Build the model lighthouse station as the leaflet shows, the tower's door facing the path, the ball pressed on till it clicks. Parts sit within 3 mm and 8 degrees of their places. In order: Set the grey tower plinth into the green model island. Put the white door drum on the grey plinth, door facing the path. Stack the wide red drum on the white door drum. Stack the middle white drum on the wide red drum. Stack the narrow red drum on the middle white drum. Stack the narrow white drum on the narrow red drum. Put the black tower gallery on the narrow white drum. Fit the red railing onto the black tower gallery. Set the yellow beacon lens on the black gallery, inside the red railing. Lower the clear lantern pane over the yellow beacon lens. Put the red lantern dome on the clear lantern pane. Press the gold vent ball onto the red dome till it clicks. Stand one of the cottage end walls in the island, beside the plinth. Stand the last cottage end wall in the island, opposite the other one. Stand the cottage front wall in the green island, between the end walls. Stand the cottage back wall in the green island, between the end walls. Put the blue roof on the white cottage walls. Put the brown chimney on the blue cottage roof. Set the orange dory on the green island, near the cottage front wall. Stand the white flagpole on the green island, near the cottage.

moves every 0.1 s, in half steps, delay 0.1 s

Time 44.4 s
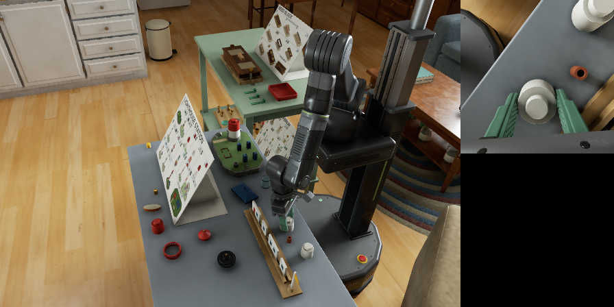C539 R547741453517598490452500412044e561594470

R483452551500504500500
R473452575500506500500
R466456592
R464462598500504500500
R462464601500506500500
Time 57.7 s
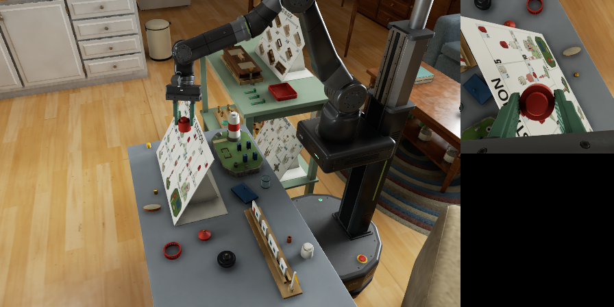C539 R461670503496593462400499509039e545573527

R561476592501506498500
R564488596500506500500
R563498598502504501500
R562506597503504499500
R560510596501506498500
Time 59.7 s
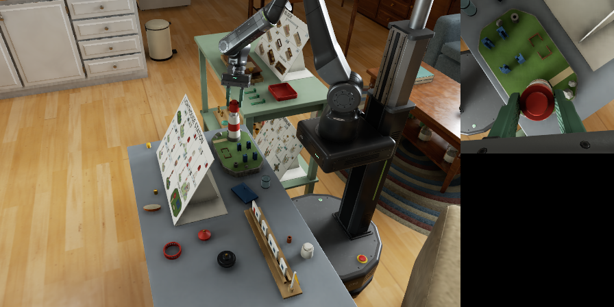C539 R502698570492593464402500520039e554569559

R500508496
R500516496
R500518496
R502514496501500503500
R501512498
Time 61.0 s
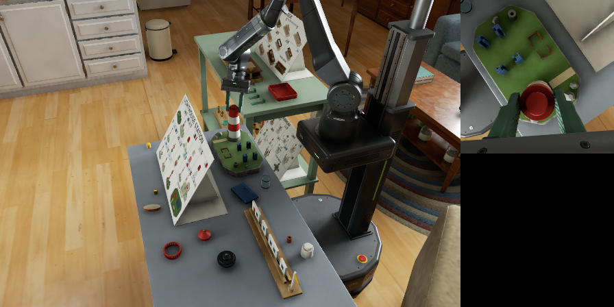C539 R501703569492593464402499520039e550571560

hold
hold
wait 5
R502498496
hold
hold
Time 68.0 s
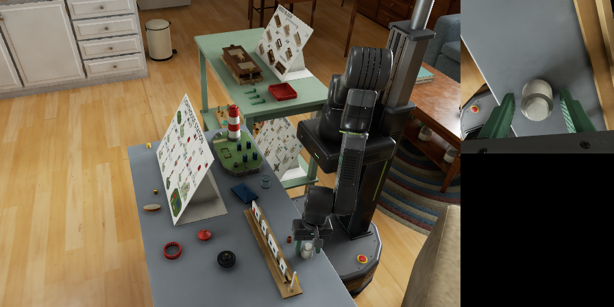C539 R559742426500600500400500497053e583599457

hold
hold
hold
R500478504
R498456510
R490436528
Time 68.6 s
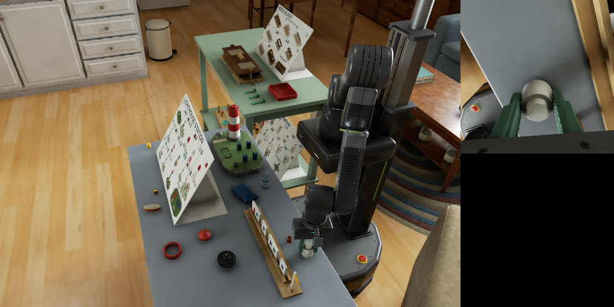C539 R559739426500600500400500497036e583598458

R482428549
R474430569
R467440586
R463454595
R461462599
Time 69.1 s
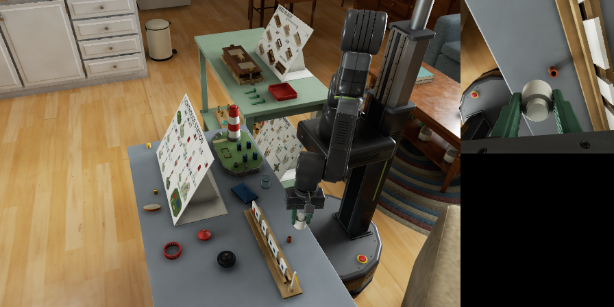C539 R553722443500600500400500497036e581583474

R461466599
R462468601502498501500
R462468601
R461468601
R461468601
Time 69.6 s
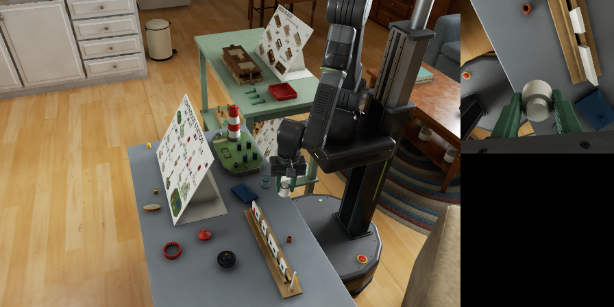C539 R542713469500600500400500496036e575572492

R461468601
R461468601
R460468602
R459468600
R459468600
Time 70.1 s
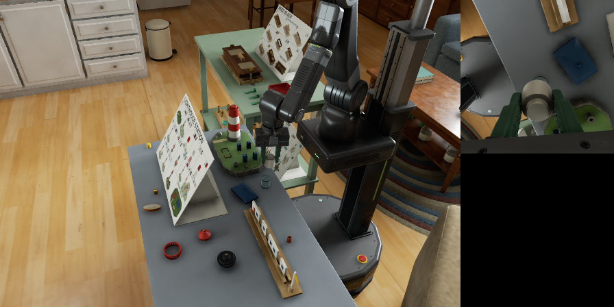C539 R532705496500600500400500497036e572565510

R459468600
R459468600502498501500
R459468600
R459468600
R459466600
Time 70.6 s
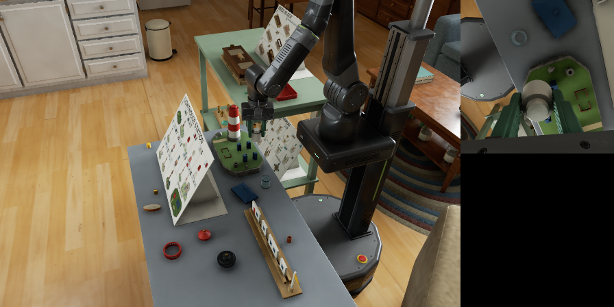C539 R521697523500600500400500496036e572561527

R459466600
R459468600
R459468600
R457470599
R457474599
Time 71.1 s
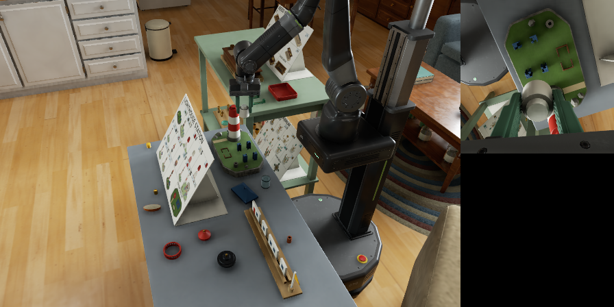C539 R510688549500600500400500496036e571561538

R461488594
R466502583
R476518557502498501500
R486526529
R494518508
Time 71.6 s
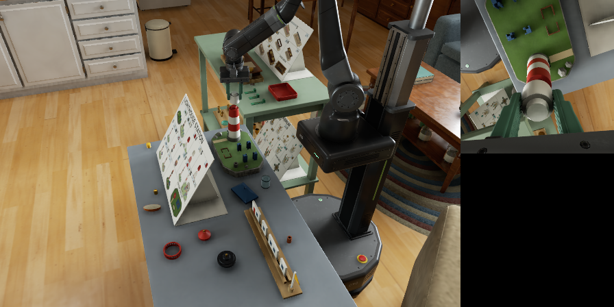C539 R502688570500600500400500495036e563563546

R499506502
hold
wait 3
R501498498
R502498496
hold
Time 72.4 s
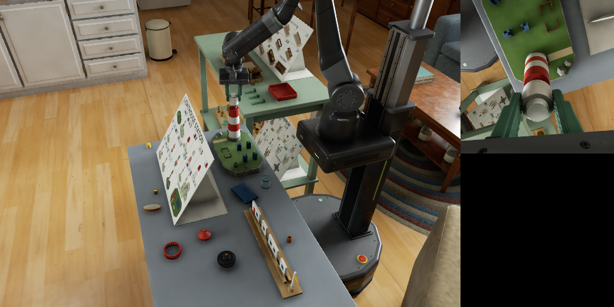C539 R501690570500600501400500495036e561564546

hold
hold
R503510499
R503518499
R503520499
R503516499
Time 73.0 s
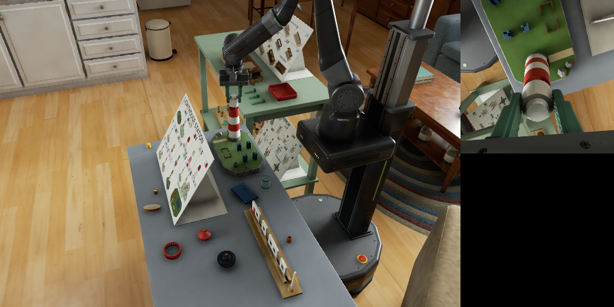C539 R501692570500600501400500495036e559565546

R503512499
R503510499
hold
hold
R501502498498500499518
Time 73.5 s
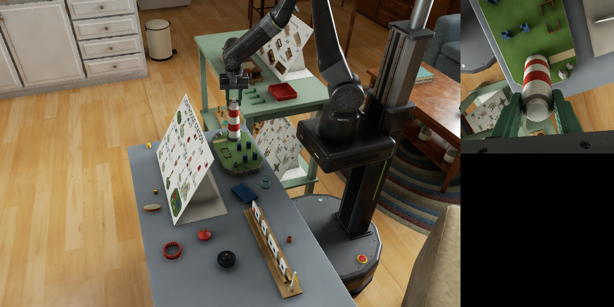C539 R502695570500600501400500495036e557566547

hold
hold
hold
hold
hold
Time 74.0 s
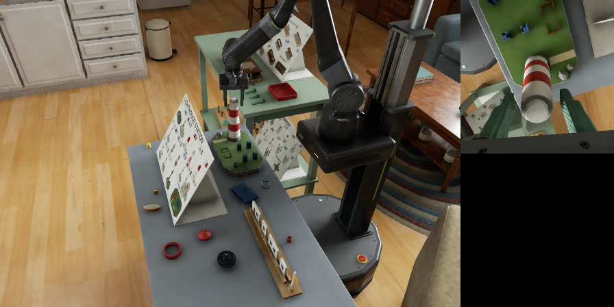C539 R501696570500600500400500495054e557566547

R502476501
R503452499
R502424494
R501408487
R502410475
R502428460
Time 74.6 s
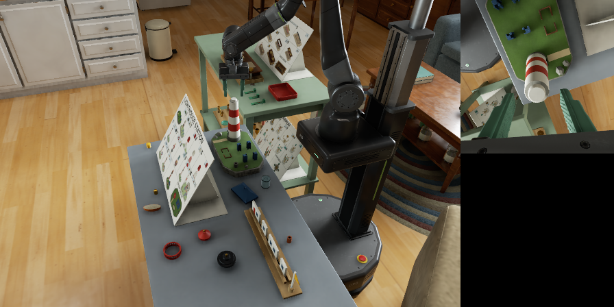C539 R501681569500600500400500495054e567562545

R498458436500500500500
R498488417
R499518404
R501538399500502500520
R503548398
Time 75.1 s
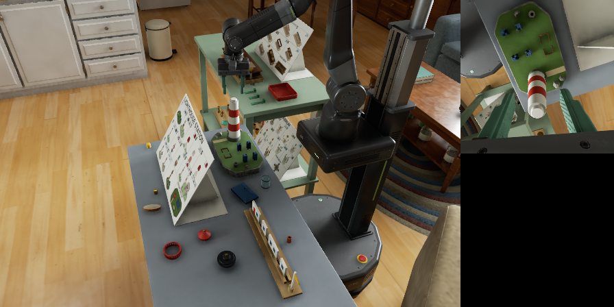C539 R501673551500600500400500495054e575560540

R506548396
R509546395
R511544396
R513542395
R514540393
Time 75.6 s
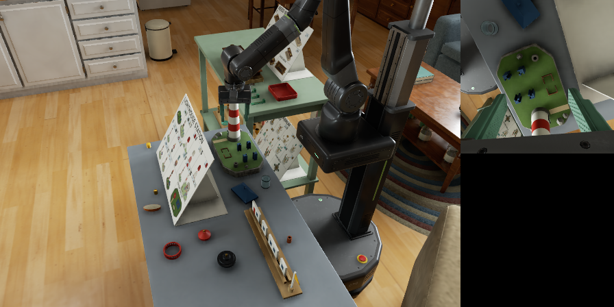C539 R502685523500600501400500496074e569562529

R516540394
R516540394
R516538394
R516538394
R511538394498502499500
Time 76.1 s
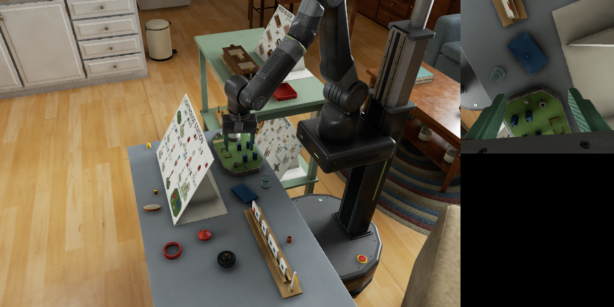C539 R506696494500600501400500496074e563567514

R507538395
R502538395
R499540393
R493540396
R489538396
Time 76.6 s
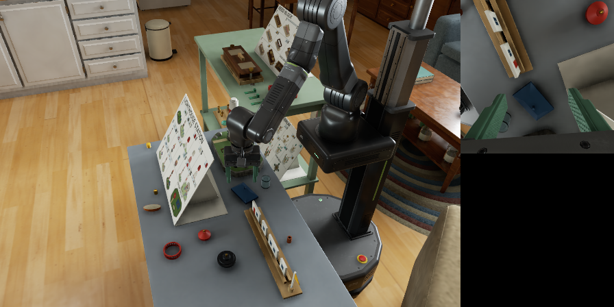C539 R508706466500600501400500497074e559577495

R482538397
R475540399
R470540401
R469540403497502501500
R469542407
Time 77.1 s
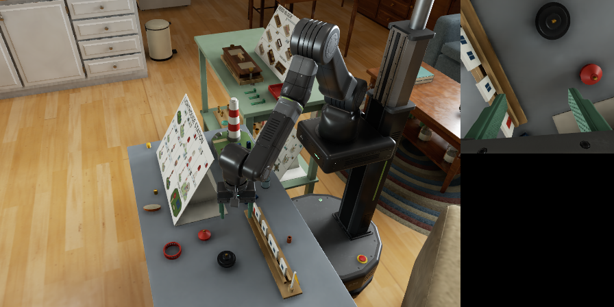C539 R502717437500600501400501497074e553593477

R472542417
R480538438
R487530462
R494516484
hold
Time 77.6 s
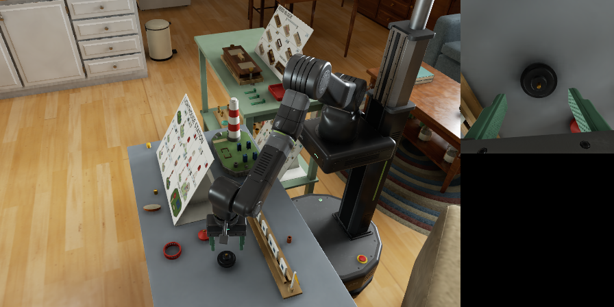C539 R496728418500600501400500497074e549610465

R501498503
hold
hold
hold
R500496504
hold
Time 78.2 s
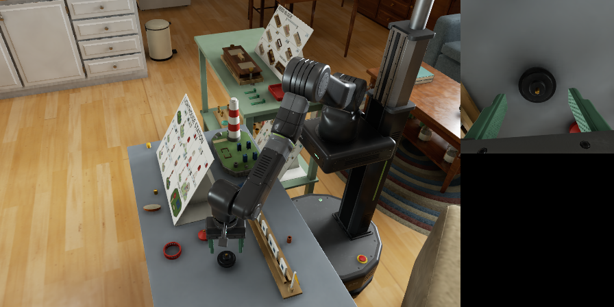C539 R495729417500600500400500497074e548610465

hold
R501498503
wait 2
R503514503
R502530505
R500546504
R501552503
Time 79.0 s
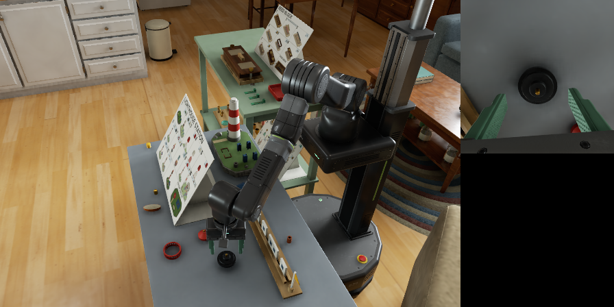C539 R495732418500600500400500497074e548612464

R501548503
R501536503
R501518503
hold
hold
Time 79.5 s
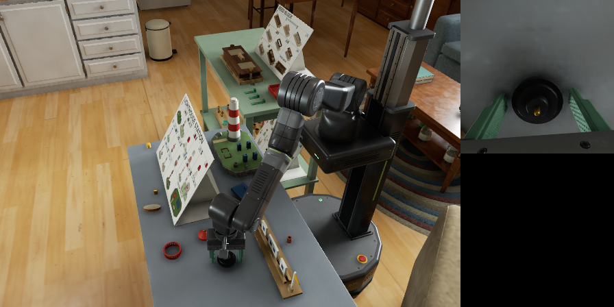C539 R495743418500600500400500498074e546619461

hold
hold
R500498500500500500479
hold
R501498503
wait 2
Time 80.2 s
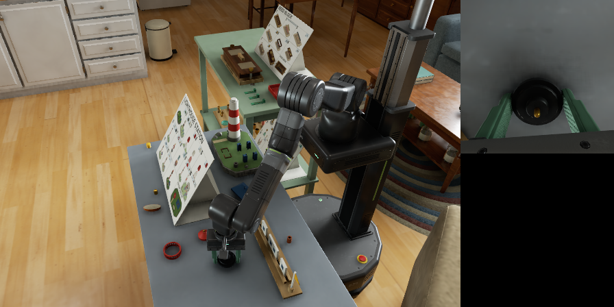C539 R495743418500600500400500497057e546619461

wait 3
R504480510
R508462523
R514448549
R522446576
R526448593
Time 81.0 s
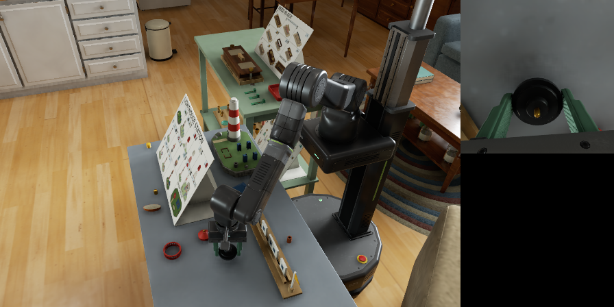C539 R497737423500600500400500498057e547612465

R529454598
R528456600
R527456602
R522454604
R515454604
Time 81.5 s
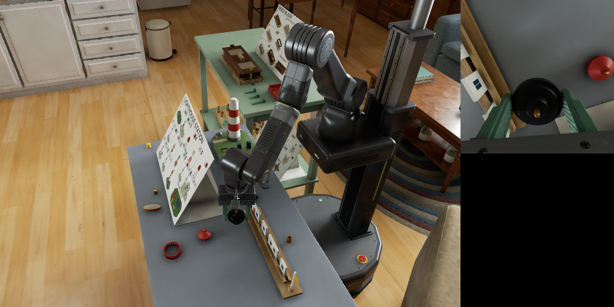C539 R504724449500600500400500498057e551592480

R512452602
R507452603502498501500
R501450602
R497450601
R495448602
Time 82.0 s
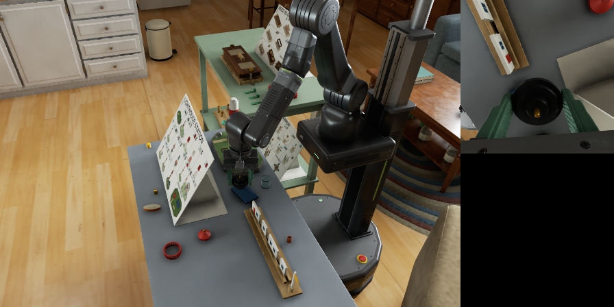C539 R506712476499600500400499496057e555577498

R491448600
R489448599
R489448599
R488448601
R490450602
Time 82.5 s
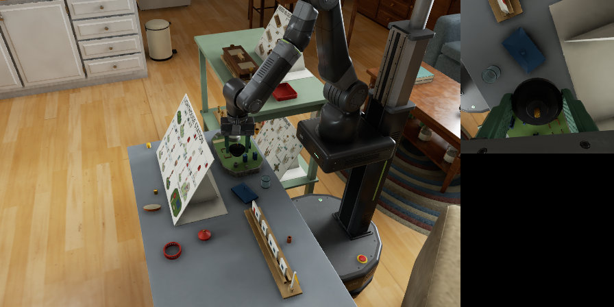C539 R504698503500600500400500497057e561567517

R492452603
R492454603500498500500
R492454603
R494456604
R498458605
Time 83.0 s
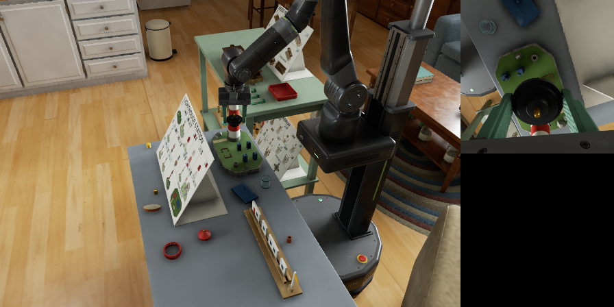C539 R502686530500600499400500496057e568562532

R499460606
R501466608
R499474606503498499500
R501494598
R500512582
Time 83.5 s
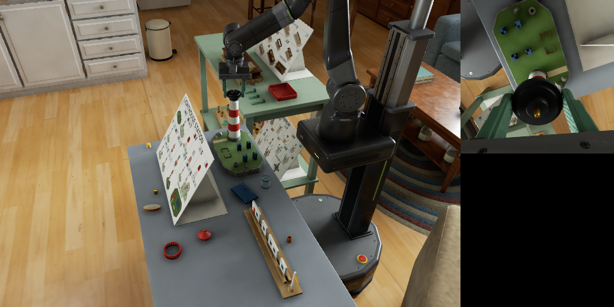C539 R502677558500600499400500495057e572560542

R500528552502500501500
R499532523
R500522506
R499506502
hold
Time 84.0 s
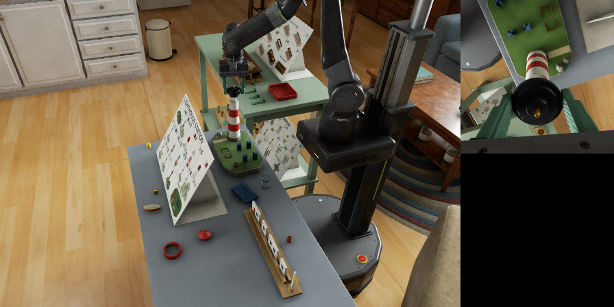C539 R502682571500600500400500495057e566562546

hold
hold
hold
R502500496
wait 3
R502508496
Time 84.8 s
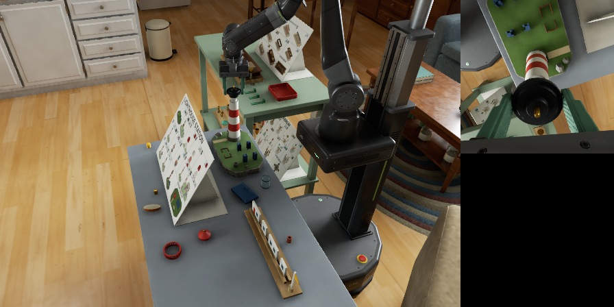C539 R501683570500600500400500495057e566562546

R502518494
R502520496
R503516499
R503512499
R502510501
